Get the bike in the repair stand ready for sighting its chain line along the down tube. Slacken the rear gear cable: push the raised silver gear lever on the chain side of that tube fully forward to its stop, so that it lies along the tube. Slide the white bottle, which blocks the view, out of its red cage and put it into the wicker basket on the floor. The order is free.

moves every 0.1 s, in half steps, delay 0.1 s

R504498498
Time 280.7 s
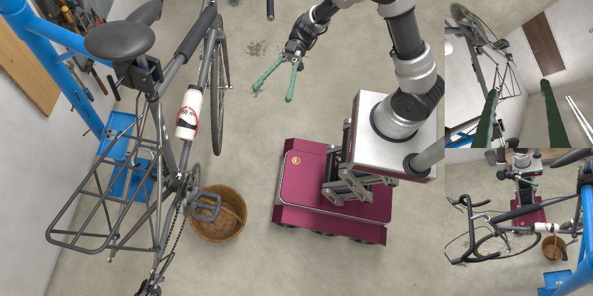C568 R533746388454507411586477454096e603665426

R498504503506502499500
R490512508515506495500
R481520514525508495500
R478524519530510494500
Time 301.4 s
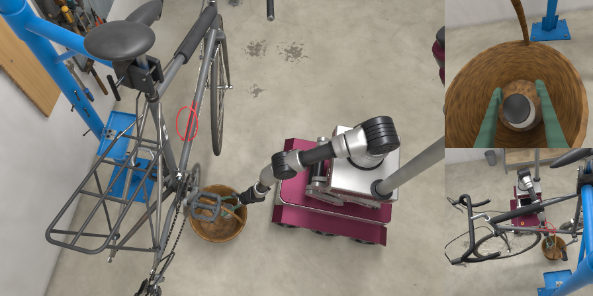C568 R495999358430571489488504599094e563871377

R548434510
R553428511
R556426510
R549434509
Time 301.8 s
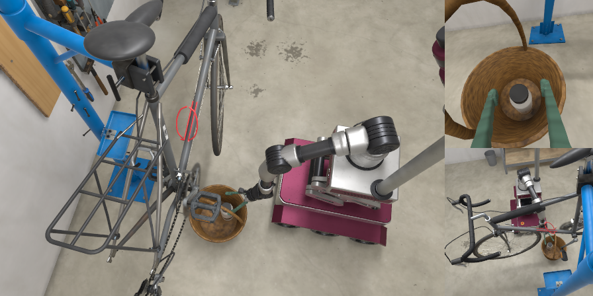C568 R505991360430571488488504599095e555854378

R541448507
R527466506
R512484503
hold
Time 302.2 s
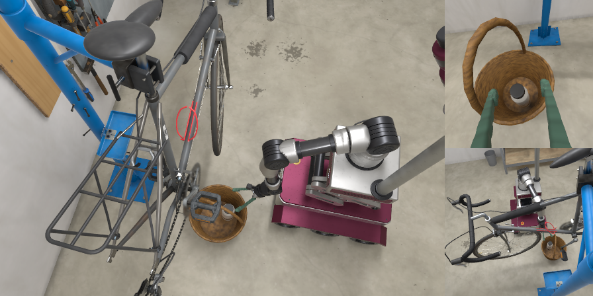C568 R512981362430571488488504599095e553847379

R501498498
hold
hold
hold
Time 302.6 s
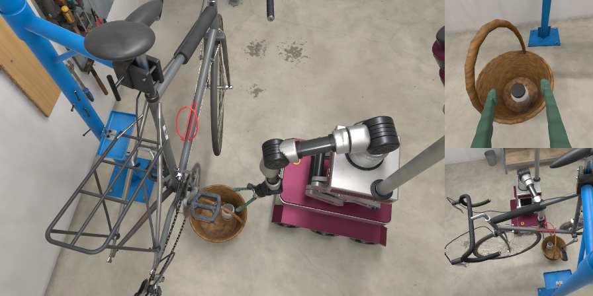C568 R512981362430571488488504599095e553847379

hold
hold
hold
hold
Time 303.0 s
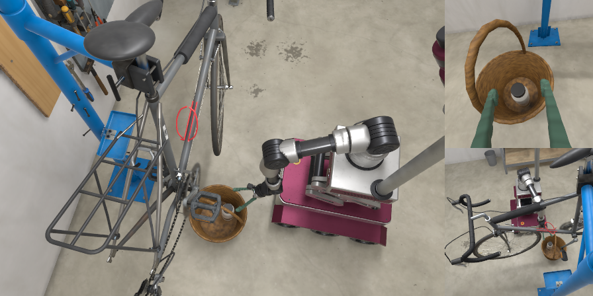C568 R512981361430571488488504599095e553847379

hold
hold
hold
hold
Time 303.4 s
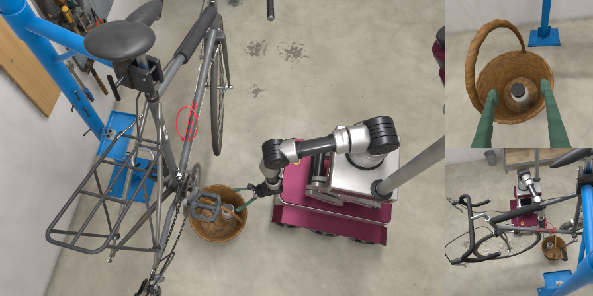C568 R512981361430571488488504599095e553847379

hold
hold
hold
hold
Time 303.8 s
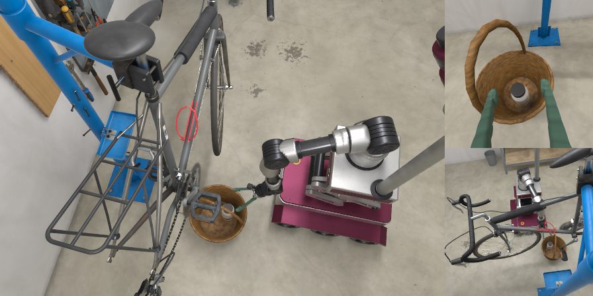C568 R512981361430571488488504599095e553847379

done
